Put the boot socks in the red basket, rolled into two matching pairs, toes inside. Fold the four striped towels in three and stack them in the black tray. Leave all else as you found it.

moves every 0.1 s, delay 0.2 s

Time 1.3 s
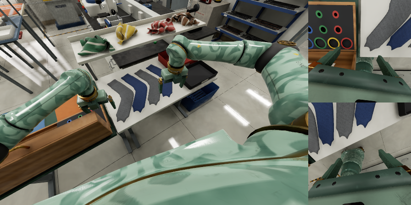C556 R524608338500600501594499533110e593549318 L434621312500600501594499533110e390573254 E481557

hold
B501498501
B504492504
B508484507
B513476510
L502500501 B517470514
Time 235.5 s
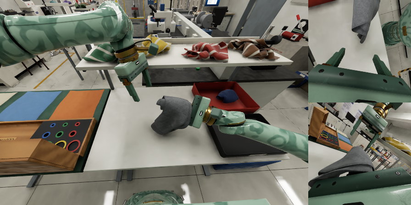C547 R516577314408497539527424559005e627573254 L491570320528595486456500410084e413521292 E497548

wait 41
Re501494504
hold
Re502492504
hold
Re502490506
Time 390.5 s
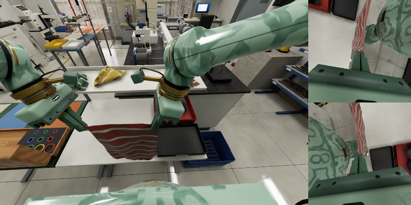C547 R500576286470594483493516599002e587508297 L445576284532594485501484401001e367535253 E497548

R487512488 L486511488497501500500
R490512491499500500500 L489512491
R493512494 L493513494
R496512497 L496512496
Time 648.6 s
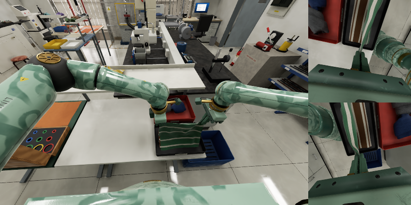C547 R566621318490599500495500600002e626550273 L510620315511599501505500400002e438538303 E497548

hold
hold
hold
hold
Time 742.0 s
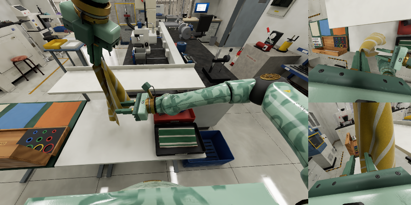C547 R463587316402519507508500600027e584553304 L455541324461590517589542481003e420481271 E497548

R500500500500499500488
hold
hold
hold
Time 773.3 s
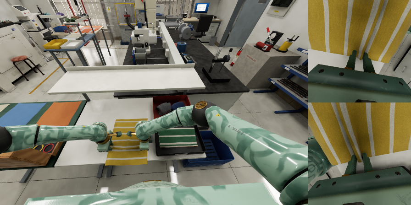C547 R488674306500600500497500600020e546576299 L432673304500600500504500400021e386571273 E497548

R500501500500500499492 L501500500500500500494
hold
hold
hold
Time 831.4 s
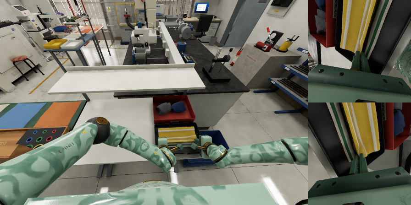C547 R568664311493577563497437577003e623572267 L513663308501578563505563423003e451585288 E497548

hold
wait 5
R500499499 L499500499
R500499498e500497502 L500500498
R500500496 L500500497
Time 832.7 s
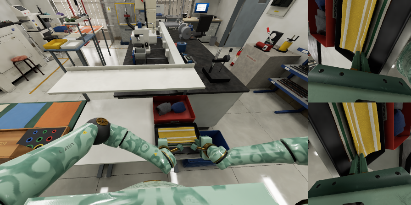C547 R568665310493577563497437577003e623572267 L513664307501578563505563422003e451586288 E497548

hold
hold
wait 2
R500498499500500500509 L500498499500500500509
R500496498500500500519 L500496498500500500519e501497502
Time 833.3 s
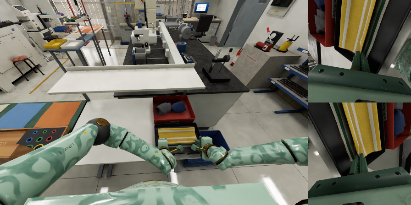C547 R568664310493577563497437577003e623572267 L513664307501578563505563422003e451586288 E497548

R500494497 L500494497e501496503
R501493496500500500504 L500492497500500500504
R501490494 L499489495
R501486492 L499486492
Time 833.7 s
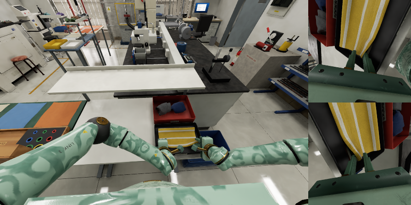C547 R569662308493577563497437577026e624570266 L513661306501578563505563422026e451585289 E497548

R501481489 L500482489
R502479488 L500480488
R501486492 L500486491
R500495497500500500503 L500495497501500500503
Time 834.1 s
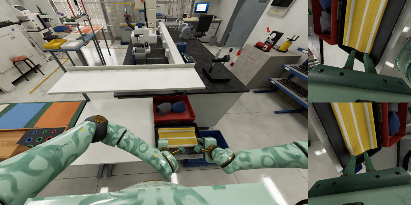C547 R569656305493577563498437578026e627568263 L513655302501578563505563422026e450584289 E497548

hold
L500500500500500500500
hold
hold
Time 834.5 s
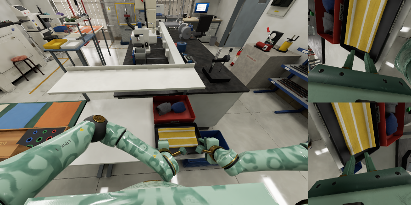C547 R569654303493578563497437578029e628566261 L513653301501578563505563423029e449584289 E497548

hold
R500498500499500500500 L499498500499500500500
R500496500498500501500 L499496500
R501493501497499501500 L499493501497500499500
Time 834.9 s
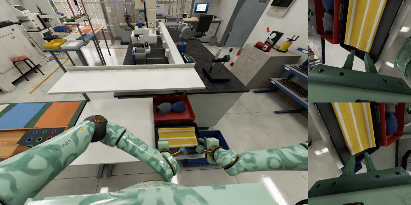C547 R569654304493578563497437578029e628566261 L513653301501578563505563422029e449584289 E497548

R502490502496499501500 L499490501496500498500
R502487502495499501500 L498487502495501498500e492487509
R500486501495499502500 L498487502494501498500e491486509
R501485502494499502500 L498486502494501498500e490487508
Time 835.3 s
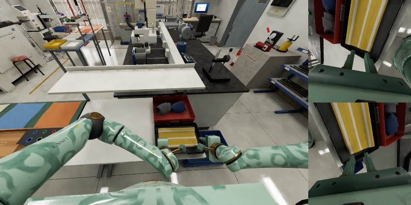C547 R570651304491581559498441581029e630563260 L512650301503581559506559419029e447582291 E497548

R502485502494499501503 L498485501495501497503e489488506
R503485502494499502500 L496485502494501497500
R504485502494499503500 L496484503494501496500
R504484503493498504503 L495484502494501496500
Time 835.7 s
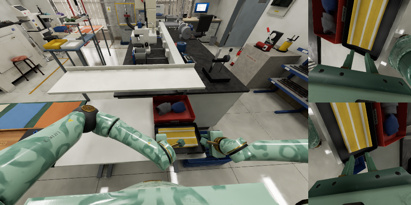C547 R570645305489585551498448585032e632557258 L511644302507585552507552415032e443576294 E497548

R505483503493498504505 L495483503494501495505
R505483503493499504500 L495483503494502495500
R505483503494499504500 L495484502494502495500
R505483503494498504500 L495484502494501495500
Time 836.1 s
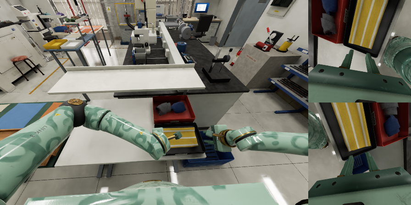C547 R572638306483589542499457590037e635551254 L509637303513589544508543410037e435571297 E497548

R504485503494498504503 L495485503494501496503
R503489502496499503500 L496489502495501497500
R501493501497499502500 L498493501497501498500
hold
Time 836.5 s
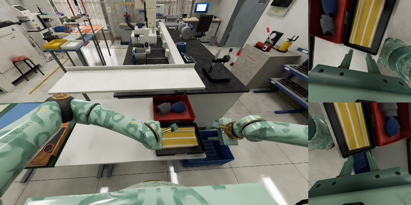C547 R574631307476591534499465594040e637547249 L507630304520591535509534406040e426566298 E497548

R500499500
hold
hold
hold
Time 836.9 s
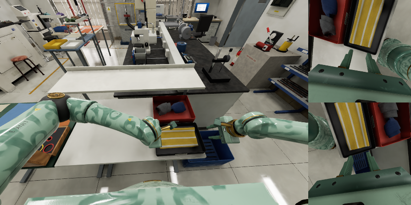C547 R575630308475591532499467594040e637546249 L507629304521592534508533406040e425565298 E497548

hold
hold
hold
hold
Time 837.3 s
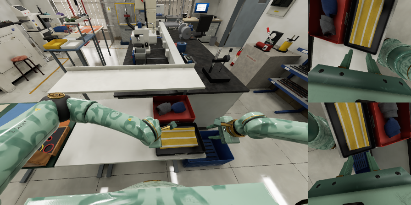C547 R575630308476591532499467594040e637546249 L507629304521592534508533406040e425565298 E497548

hold
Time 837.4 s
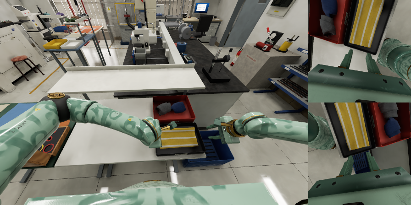C547 R575630308476591532499467594040e637546249 L507629304521592534508533406040e425565298 E497548

hold
hold
hold
hold
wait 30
done
